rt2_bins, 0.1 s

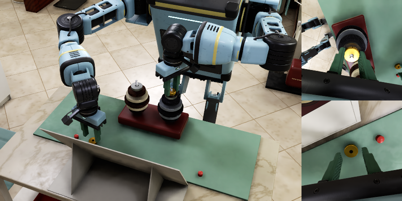R 587 -215 908, 0 -1 -100, -18 -98 1, 44. L 406 18 1048, 0 -1 -100, 86 -50 0, 29. Camera 1331 299 1819, -71 -28 -65, -36 93 0

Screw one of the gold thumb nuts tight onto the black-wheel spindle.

0 128 128 128 128 128 128 154 128 128 128 127 127 86 206
